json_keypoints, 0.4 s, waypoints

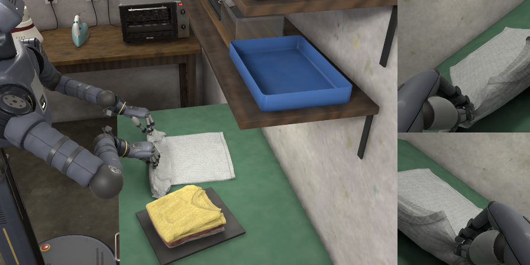R 465 -45 874, 34 13 -93, 94 7 35, 0, tips 14 39 125, 19 53 126, 3 52 126, -12 47 122, -27 49 109. L 475 180 861, 31 -18 -93, -92 20 -34, 0, tips 16 -41 126, 22 -54 127, 4 -51 127, -13 -47 121, -28 -49 109. Base. Camera 387 -1309 1856, 17 81 -56, 98 -22 -2
{"right": {"points": [425.0, -59.7, 986.5, 455.8, -45.2, 871.0, 474.6, -43.8, 877.9], "thumb": [14.3, 38.7, 125.3], "index": [19.5, 53.4, 126.3], "middle": [3.4, 51.7, 126.4], "ring": [-12.5, 46.7, 122.1], "little": [-27.3, 48.7, 109.4]}, "left": {"points": [437.7, 201.6, 973.4, 465.5, 182.5, 857.8, 483.9, 178.5, 864.6], "thumb": [16.1, -40.8, 125.9], "index": [21.6, -54.4, 126.8], "middle": [4.2, -51.3, 126.7], "ring": [-12.8, -47.2, 121.3], "little": [-27.8, -48.7, 109.1]}, "base": [0.0, 0.0, 0.000]}

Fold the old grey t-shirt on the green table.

{"right": {"points": [390.6, -61.5, 968.4, 430.1, -46.1, 855.7, 448.3, -44.8, 864.0], "thumb": [17.2, 64.0, 115.0], "index": [19.5, 38.5, 120.3], "middle": [4.3, 43.0, 121.7], "ring": [-12.5, 46.7, 122.0], "little": [-27.2, 48.7, 109.4]}, "left": {"points": [411.7, 204.0, 960.5, 448.9, 183.3, 847.9, 466.7, 179.6, 856.3], "thumb": [17.7, -65.8, 115.3], "index": [19.8, -38.5, 120.6], "middle": [4.5, -42.7, 121.8], "ring": [-12.7, -47.8, 122.1], "little": [-27.7, -48.7, 109.1]}}
